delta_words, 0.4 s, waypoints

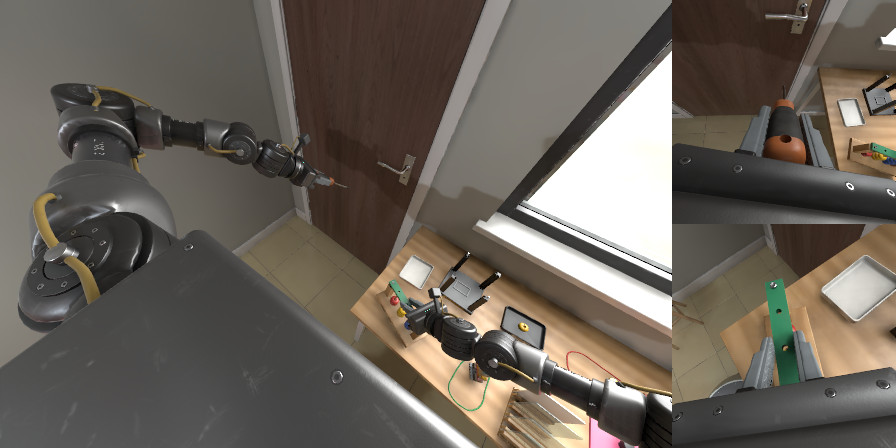R 236 740 250, -27 72 64, 92 -1 40, 23. L -41 487 574, 61 67 42, 56 0 -83, 32. Base. Camera 871, 0 79 62, 100 0 0

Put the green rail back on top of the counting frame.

R down 9 near 1 tipaway 0 close 7 L right 0 tipaway 0 close 32 B500500500
